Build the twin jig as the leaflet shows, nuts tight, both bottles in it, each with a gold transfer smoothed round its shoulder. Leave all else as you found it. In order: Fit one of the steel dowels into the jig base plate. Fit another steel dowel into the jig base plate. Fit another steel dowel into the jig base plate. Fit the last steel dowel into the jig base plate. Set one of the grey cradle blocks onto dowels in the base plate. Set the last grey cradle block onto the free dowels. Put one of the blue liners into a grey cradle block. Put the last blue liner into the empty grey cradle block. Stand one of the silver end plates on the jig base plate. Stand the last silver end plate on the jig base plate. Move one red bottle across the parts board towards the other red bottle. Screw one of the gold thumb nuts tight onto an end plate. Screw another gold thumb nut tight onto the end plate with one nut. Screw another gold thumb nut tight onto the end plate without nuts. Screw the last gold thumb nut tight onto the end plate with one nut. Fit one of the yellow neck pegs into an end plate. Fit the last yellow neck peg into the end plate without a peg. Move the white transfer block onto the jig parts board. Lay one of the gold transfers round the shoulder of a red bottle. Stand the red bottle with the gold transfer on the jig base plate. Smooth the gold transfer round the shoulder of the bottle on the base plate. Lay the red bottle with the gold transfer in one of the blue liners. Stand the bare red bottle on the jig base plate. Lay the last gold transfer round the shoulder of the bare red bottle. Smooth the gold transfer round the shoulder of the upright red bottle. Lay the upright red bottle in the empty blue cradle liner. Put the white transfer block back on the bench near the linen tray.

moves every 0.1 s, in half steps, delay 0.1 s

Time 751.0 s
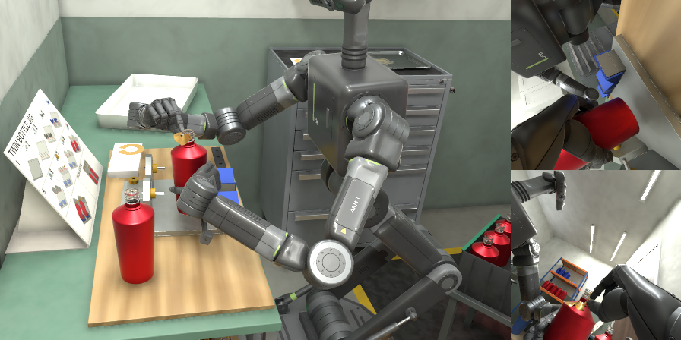C527 R460628546553531421518405474000t515538624i517552625m506543571r490541563l478540557e488659629 L467660534438534571424498435069t516498626i522414626m505414626r488414622l473399604e546663462

Rt500497501i499506501m500500504r500500502l500500502 Ll499502501
R498496506t500492501i499511501
R492496510500498500500i499508500r500500501l501499501
R485494512500496500500t500495500 Ll500499500
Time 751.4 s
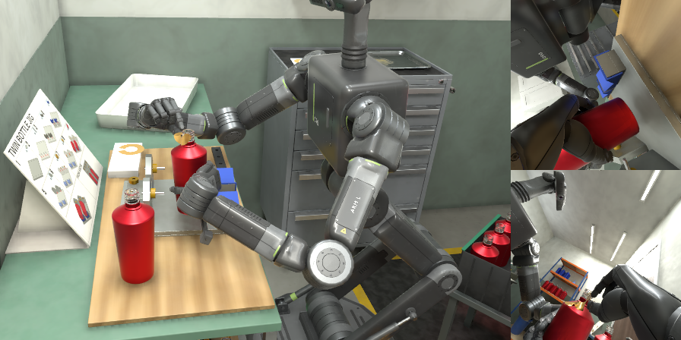C527 R459627547553531421518405474005t515532625i516561626m506543574r490541565l478540559e488658629 L467660534438534571424498435069t516498626i522414626m505414626r488414622l473401605e546663462

R481494506500496500500
R478492501500496500500
R478490496500494500500 Lr500509499l500503502
R481490495500494500500
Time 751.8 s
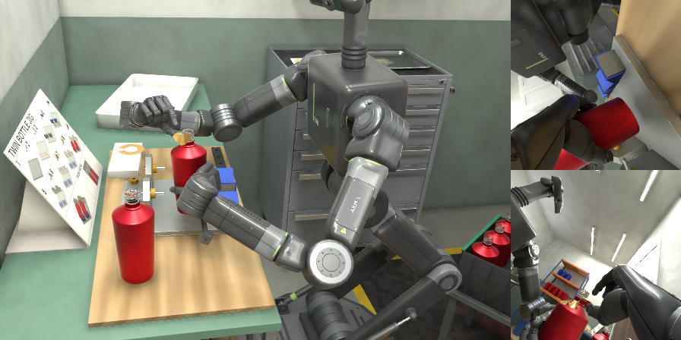C527 R454626547556531423518405475008t515531625i516563626m506544575r490540566l479539560e484653625 L467660534438534571424498435069t516498626i522414626m505414626r488414622l473400604e546663462

R483490494500496500500
R489492496500498500500 Li499531495l500501500
hold
R501498503 Ll500498499
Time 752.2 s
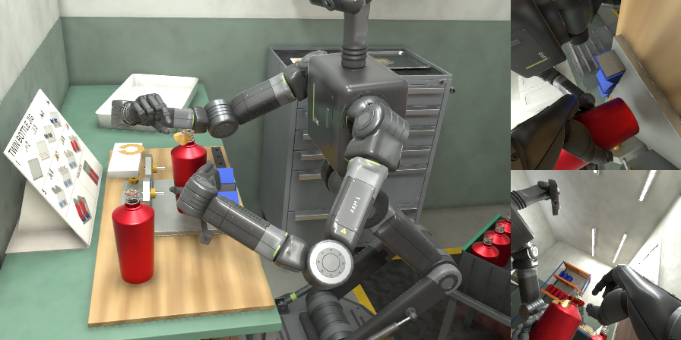C527 R452625546558531424519405476008t515531625i516563626m506544575r490540566l479539560e482649621 L467660534438534571424498435069t516498626i522414626m505414626r488414622l473402605e546663462

Lt498448492m500517497l500512504
R501498503
hold
Lr501510499l500504501
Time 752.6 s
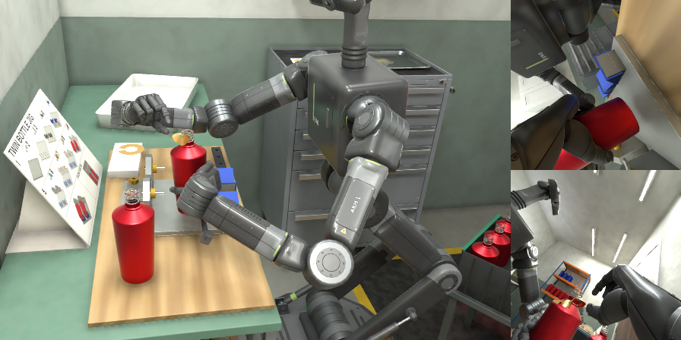C527 R452625546558531424519405476008t515531625i516563626m506544575r490540566l479539560e482649622 L467660534438534571424498435069t517499626i521414626m505415626r488415622l473409608e546663462

hold
hold
R513502498498500499500
R521506495496500499500
R524510492497500497500
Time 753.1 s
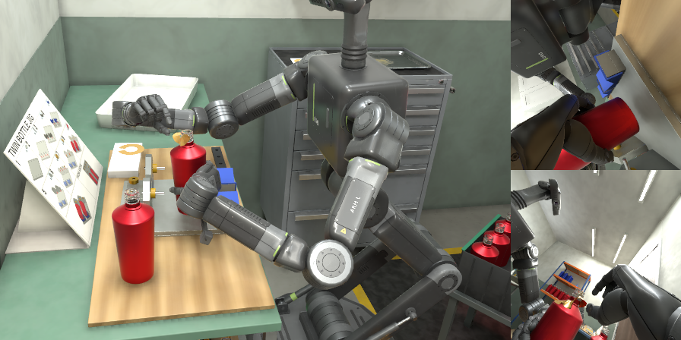C527 R453626545558530424518404477008t515531625i516563626m506544575r490540566l479539560e483652622 L467660534438534571424498435069t517499626i521414626m505415626r488415622l473409608e546663462

R522508491497498497500e510514502 Lt495447492i499532495m501517497
R519504488
R515498488
R516498486500498500500
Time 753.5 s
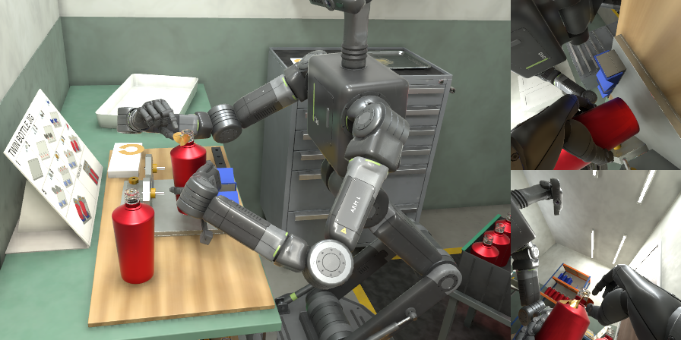C527 R457627542559528424517404478008t515531625i516563626m506544575r490540566l479539560e485654622 L467660534438534571424498435069t517499626i521414626m505415626r488415622l473409608e546663462

R513498488
R510498489500498500500
R508496490
R503496491498498499500
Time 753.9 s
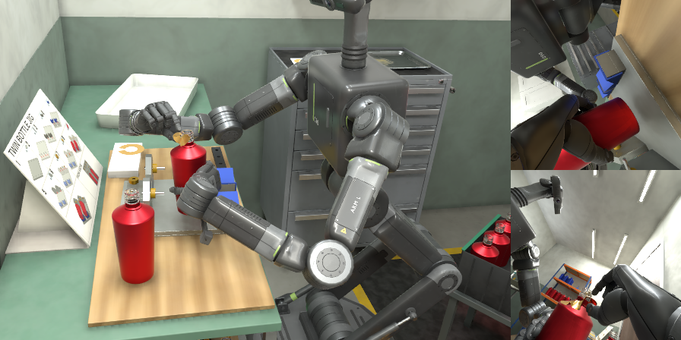C527 R459627540560528425517404478008t515531625i516563626m506544575r490540566l479539560e485654620 L467660534438534571424498435069t517499626i521414626m505415626r488415622l473409608e546663462

R501496492498496499500
R500494494499496502500
R500494494 Lt494447492r501510500l501502501
R500494494500498500500
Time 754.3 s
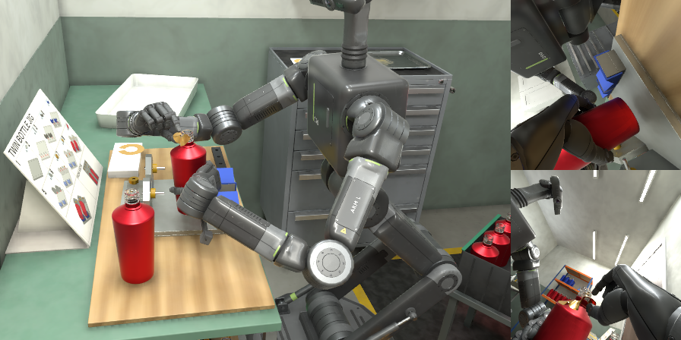C527 R459627538562528426518404479008t515531625i516563626m506544575r490540566l479539560e484653617 L467660534438534571424498435069t517499626i521414626m505415626r488415622l473409607e546663462

R499494496500498500500
R501494496500498500500 Lm500516497r500509499l500502501
R502494494500498500500
R500496494500498500500
